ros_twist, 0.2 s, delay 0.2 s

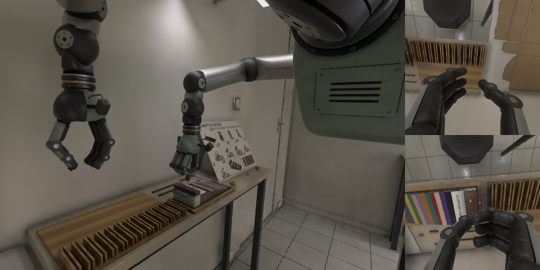R 480 7 927, 0 3 -100, -1 100 3, 0, tips 0 3 144, 23 7 111, 0 12 115, -23 7 112. L 484 334 1040, -1 0 -100, -1 100 0, 21, tips 0 20 144, 23 -19 147, 0 -19 147, -23 -18 146. Base. Camera 28 496 1166, 63 -77 -14, -77 -64 5

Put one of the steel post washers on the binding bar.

right_twist: {linear: {x: 0.025, y: -0.021, z: 0.001}, angular: {x: -0.05, y: 0.02, z: -0.04}}
right_gripper: {position: 0.000}
right_thumb: {thumb_x: 0.000, thumb_y: 0.000, thumb_z: 0.000}
right_index: {index_x: 0.000, index_y: 0.000, index_z: 0.000}
right_middle: {middle_x: 0.000, middle_y: -0.005, middle_z: -0.011}
right_ring: {ring_x: 0.000, ring_y: 0.001, ring_z: -0.006}
left_twist: {linear: {x: 0.000, y: 0.000, z: 0.000}, angular: {x: 0.00, y: 0.00, z: 0.00}}
left_gripper: {position: 0.022}
left_thumb: {thumb_x: 0.000, thumb_y: 0.000, thumb_z: 0.000}
left_index: {index_x: 0.000, index_y: 0.000, index_z: 0.000}
left_middle: {middle_x: 0.000, middle_y: 0.000, middle_z: 0.000}
left_ring: {ring_x: 0.000, ring_y: 0.000, ring_z: 0.000}
cmd_vel: {linear: {x: 0.000, y: 0.000}, angular: {z: 0.00}}
